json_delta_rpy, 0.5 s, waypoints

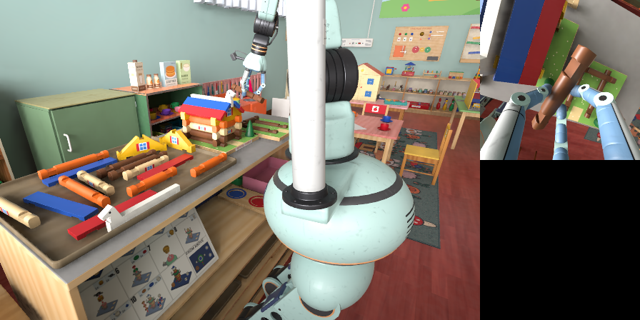R 376 -348 1019, 26 1 -97, -13 -99 -4, 32, tips 0 -22 151, 20 15 148, -20 15 148. Base. Camera -217 603 1197, 51 -76 -40, -83 -56 1

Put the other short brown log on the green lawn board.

{"arm": {"position": {"x": 0.3, "y": -49.1, "z": -31.2}, "rotation": {"roll": 10.2, "pitch": -1.7, "yaw": -32.3}, "grip": 0.12, "thumb": {"thumb_x": 0.0, "thumb_y": 34.3, "thumb_z": -17.8}, "index": {"index_x": -9.4, "index_y": -22.6, "index_z": -8.7}, "middle": {"middle_x": 11.4, "middle_y": -23.5, "middle_z": -9.7}}, "base": {"forward": 0.1, "left": 0.2, "turn_left": 0.0}}
